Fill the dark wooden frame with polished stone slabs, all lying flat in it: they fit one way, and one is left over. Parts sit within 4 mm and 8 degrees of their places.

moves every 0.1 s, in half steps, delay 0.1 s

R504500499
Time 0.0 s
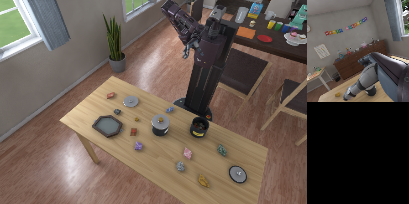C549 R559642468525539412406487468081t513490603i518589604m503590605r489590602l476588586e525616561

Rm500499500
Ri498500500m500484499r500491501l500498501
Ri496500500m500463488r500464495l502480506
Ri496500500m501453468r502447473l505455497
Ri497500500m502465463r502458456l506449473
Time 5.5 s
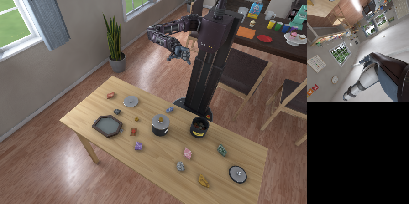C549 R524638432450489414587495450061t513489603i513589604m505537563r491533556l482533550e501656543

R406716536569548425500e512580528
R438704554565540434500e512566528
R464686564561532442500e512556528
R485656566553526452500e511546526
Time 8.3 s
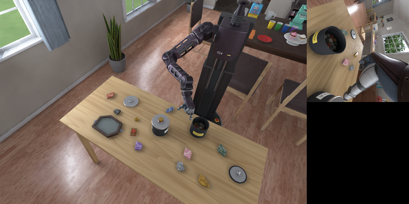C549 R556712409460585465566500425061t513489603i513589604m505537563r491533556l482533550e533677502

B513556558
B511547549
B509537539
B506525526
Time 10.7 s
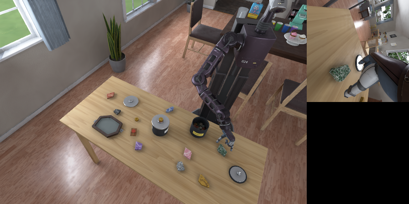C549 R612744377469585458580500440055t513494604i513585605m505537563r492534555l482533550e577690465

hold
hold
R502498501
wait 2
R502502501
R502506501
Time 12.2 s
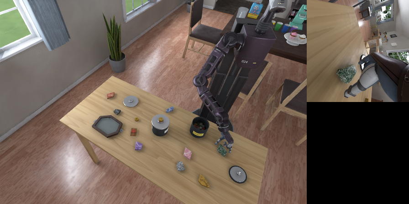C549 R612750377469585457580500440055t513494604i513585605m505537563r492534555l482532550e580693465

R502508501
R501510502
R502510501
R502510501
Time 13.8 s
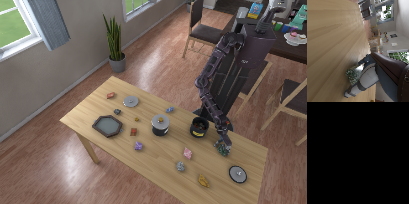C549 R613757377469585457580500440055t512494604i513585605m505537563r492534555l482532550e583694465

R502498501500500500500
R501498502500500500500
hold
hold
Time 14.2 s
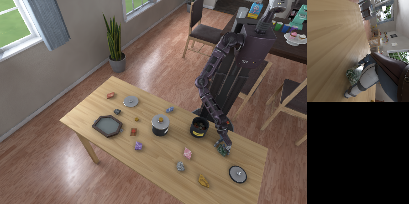C549 R613757377469585457580500440055t512493604i513585605m505537563r492534555l482532550e583695465

hold
hold
R500494500t501504500i500497500
R501490498t500505500i500495500
R501488498
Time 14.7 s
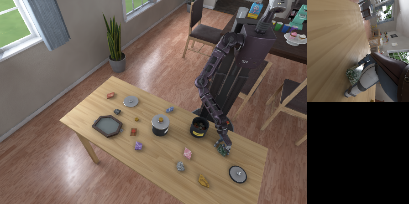C549 R612756377468585457580500440050t513497604i513582605m505537563r492534555l482532550e583694465

R501488498t500508501i500493501m500500499l500500499
R502490499t500501500i500499500m501500500l501500500
Rt500499500i500501500m501500500
Rm500500501
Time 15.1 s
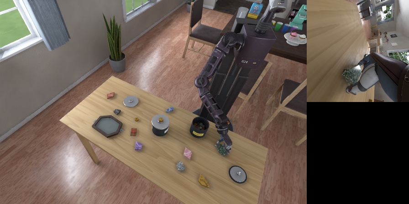C549 R612754376468585457580500440044t513501605i513578606m506537562r492534555l482532550e582694465

Rt500505500i500495500m499500500
Rt500511500i500489500
Rt500511500i500489500
Rt500499500i500501500
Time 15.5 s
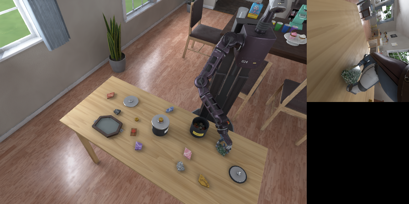C549 R612754376468585457580500440035t512507605i513572606m505537561r492534554l482533549e582694465

Rt500505500i500495500m500500499l500500499
Rt501513500i501487500m500500497r500500498l500500498
Rt501518499i501482499
Rm501500497r500500498l501500498
Rt501519498i501481498m501500497r500500498l501500498
Rr500500498
Rm500500497r500500498l500500498
Rr500500498l500500498
R502496499
R502488499m500500498r500500498l500501498
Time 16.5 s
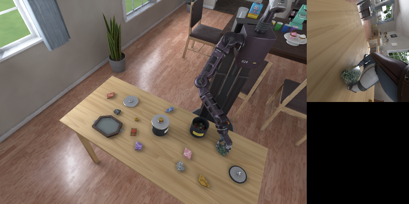C549 R612754376468585457580500440034t512507605i512572606m506537556r492534551l482533546e582694465

R502476501
R501464502
R502446501m500501498r500501498l500501499
R502428501
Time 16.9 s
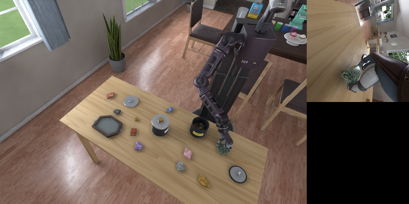C549 R612749376468585457580500440034t513507605i512571606m506537554r492534549l482534544e579692465

R502422501
R501430502
R502448501
R502470501i502481498r499501500l500501500
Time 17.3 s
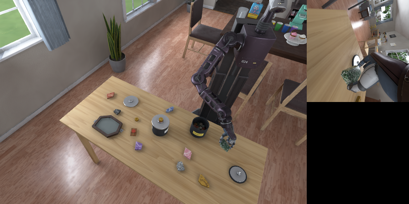C549 R612736376468585457580500440035t513507605i512571606m506538552r492535547l482534543e575688465

R504484501
hold
R502498501
hold
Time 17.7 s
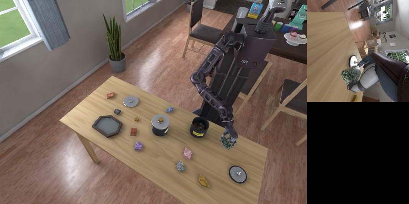C549 R612732376468585457580500440035t513507605i513571606m506538552r491536547l482535543e574687465

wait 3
B505497497
B514492491
B524486483
B533481476
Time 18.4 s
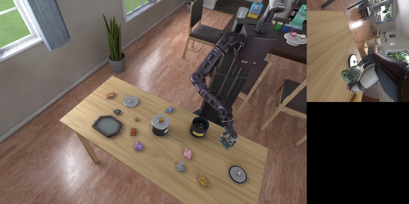C549 R608732375468585458579500439035t513507605i513572606m506538552r491536547l482535543e569687463

B542475470
B549471466
B553467462
B557465459
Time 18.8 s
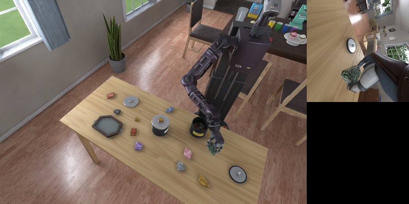C549 R586732366465585460575500433035t513507605i513572606m506538552r491536547l482535543e555687458

B559464458
B560463458
B558464459
Rt500519497 B554466461
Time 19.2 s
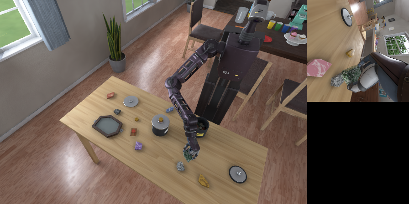C549 R548732356460585465566500425035t513507605i513572606m506538552r491536547l482535543e529687451

B551469464
B544474469
B537478474
B528483480
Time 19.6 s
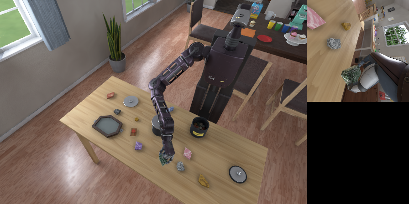C549 R514733351457585469558500418035t512508605i513572606m506538552r491536547l482535543e506687447

B518489487
hold
hold
hold
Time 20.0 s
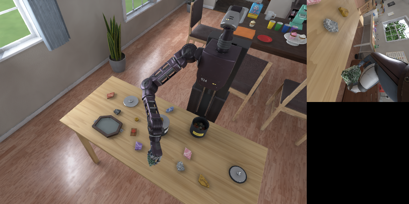C549 R500733350456585471554500416035t512508605i513572606m506538552r491536547l482535543e496687447

hold
hold
hold
hold
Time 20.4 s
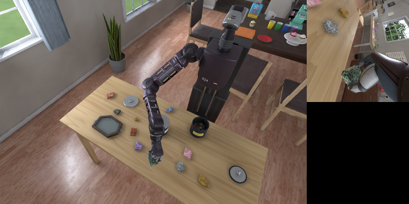C549 R502732350456585471555500416035t512508605i513572606m506538552r491536547l482535543e497687447

hold
R496498507500502500500
R484500517500506500500
R465504530500512500500
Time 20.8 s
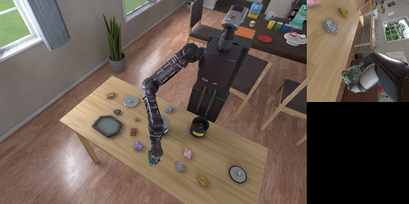C549 R501733351455585471554500416035t512508604i513572606m506538552r491536547l482535543e496687448

R448504543500520500500
R427506559500530500500
R412510572501540502500
R402512581501548502500
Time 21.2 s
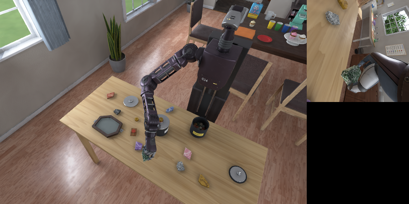C549 R490734359452585477542500409035t512508604i513572606m506538552r491536547l482535543e494687455

R398512582499554502500
R398510582498558501500
R398510582500558500500
R394510583501560502500
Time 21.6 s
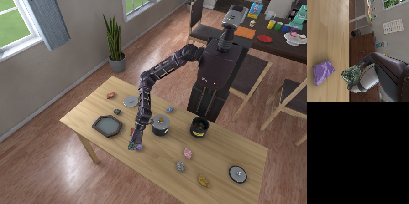C549 R467737378447585498502499400035t512508604i513572606m506538552r491536547l482535543e493688469

R396512581501558502500
R398512580501554502500
R398512580501550502500
R409514570501540502500
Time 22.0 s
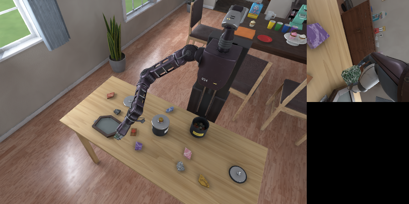C549 R445740396450585519463499407035t512508604i513572606m506538552r491536547l482535543e493688472

R427518557500532500500e495492495
R449524541500522500500
R470526525501512502500
R489522511501506502500
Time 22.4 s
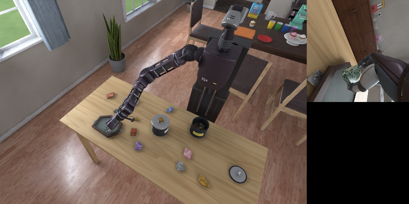C549 R431744407455585529445499416035t512508604i513572606m506538552r491536547l482535543e492688471

R499514504
R502506501
hold
hold
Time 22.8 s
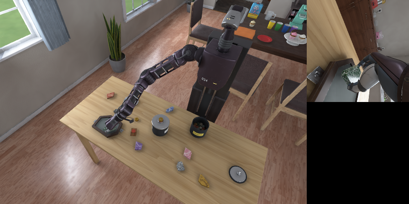C549 R430747408455585530444499417035t512508604i513572606m506538552r491536547l482535543e493689470

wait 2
R504498499
R505498496500498500500t502519498
R507500496
R506502498498498501500
R504504501
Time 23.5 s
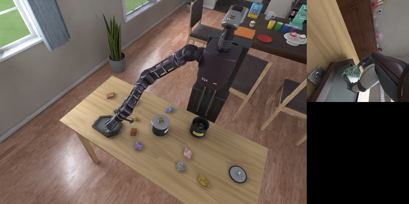C549 R430747407455585529444499417035t513507605i513572606m506538552r491536547l482535543e493689470

R502504501
R502504499
R502506499
R502506499
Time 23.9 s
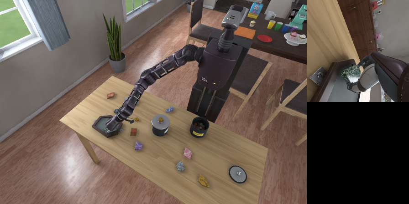C549 R430749407455585528445499417035t513507605i513572606m506538552r491536547l482535543e494690470

R504504499
R504504499
R503504497
R505502495
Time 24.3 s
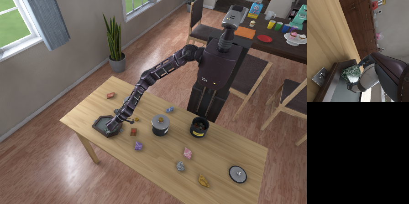C549 R430750407455585528445499417035t513507605i513572606m506538552r491536547l482535543e494690469

R504498493
hold
hold
hold
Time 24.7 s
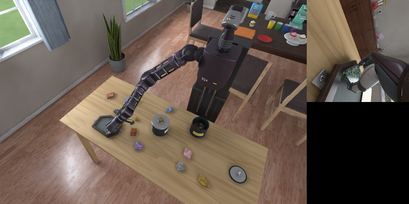C549 R430751406455585528445499417035t513507605i513571606m506538552r491536547l482535543e494690468

hold
Rt500510500i501490500
Rt501500500i500499500
Rt500498500i500502500
Rt500496500i500504500
Rt500494500i500506500m500499502r500500501l500500501
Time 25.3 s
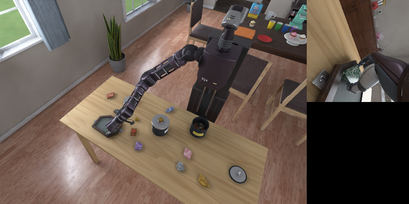C549 R430751406455585528445498417038t513505605i513573606m506538552r491536547l482535543e494690468

Rm500499505r500499504l501498504
Rt500497500r500499503l500499503
Rm500500505r501498503l501498504
R502494499m500500505r501498503l500499503
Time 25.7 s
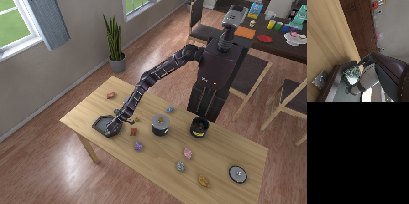C549 R430750406455585528445498417046t513500605i513579606m506537557r491535551l482534546e494690468

R502488499l501499502
R504476501t500504500i500497500m500500503r500500503l500500502
R506462500
R516456498499496498500t499500500i500501500l500500501
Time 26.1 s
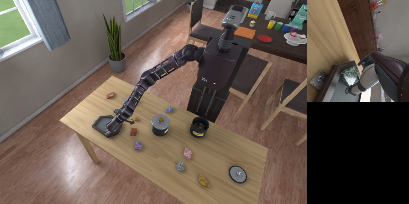C549 R431747406455585528445498417043t513501605i513577606m506537562r492533554l482533549e493689470

R537460490498488494500t500506500i500495500m500500499
R560468486495480491500t500501500i500499500m499500500
R583476477495472489500t500506500i500495500
R604486471493464483500t500498500i500502500m500500501
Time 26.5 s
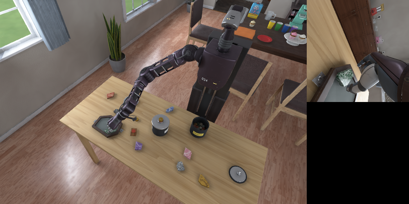C549 R437741404456587524451499413038t513505605i513574606m505537562r492533555l482533550e492687475

R620492467492456479500t500505500i500495500m500500499
R625496466493450475500t500497500i500502500m501500500
R623498466495448472500i500502499e487478514
R619498465496446472500m500500501e485478500
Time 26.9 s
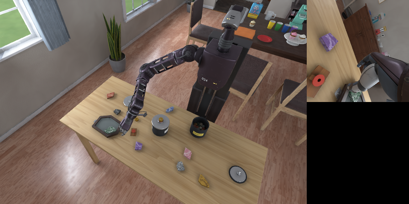C549 R460739398463593508478499403035t513507605i513572606m505537562r492533555l482533550e491685482

R615496466500446471500e489484489
R611498465503446472500
R609498466505444472500
R608498464507444473500
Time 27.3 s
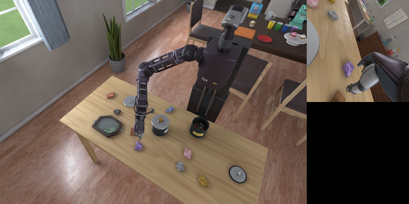C549 R486739390483598497519500402041t513503605i513575605m505537563r492533555l482533550e489682478

R608496464509446473500
R610498464512446474500
R610498464514446475500
R614498461517446479500
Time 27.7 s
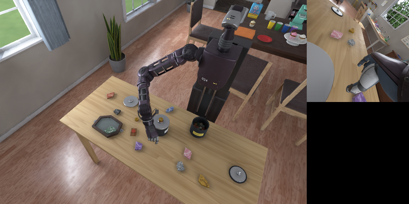C549 R508738383502600501555500416041t513503605i513575605m505537563r492533555l482533550e491685464

R616498460518446481500
R622498460518448483500
R628496459520448484500e550496379
R626500459520454488500e551476376
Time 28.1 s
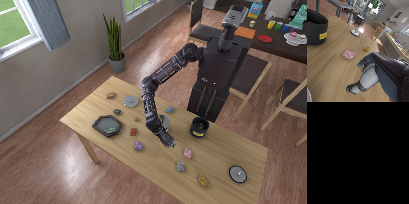C549 R529738377511598514579500439041t513503605i513575605m505537563r492533555l482533550e497688448

R612504463518462491500e554466386
R592510473513470494500e556472408
R567518480509480495500e550482432
R541520489506488498500e538492458
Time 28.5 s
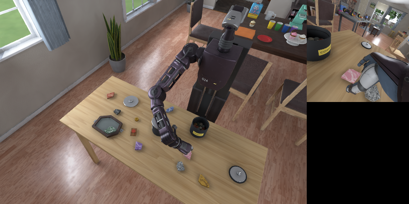C549 R554739369511594531594500466041t513503605i513575605m505537563r492533555l482533550e511682422

R519518495e521496480
R506510498e507496494
hold
hold
